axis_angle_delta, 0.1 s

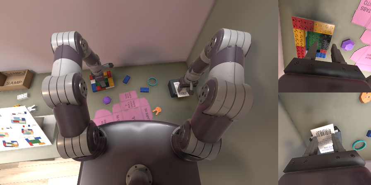R 404 -289 102, 0 0 -100, -6 100 0, 46. L 482 250 78, 1 -1 -100, -96 -28 0, 46. Base. Head 0 63. Camera 6 0 848, 45 0 -89, 0 -100 0

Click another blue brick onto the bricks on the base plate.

right position: 0.0 -0.2 -0.1; rotation: 0.99 0.11 0.00 0.2
left position: 0.0 -0.2 0.0
base: 0.1 1.3 0.0
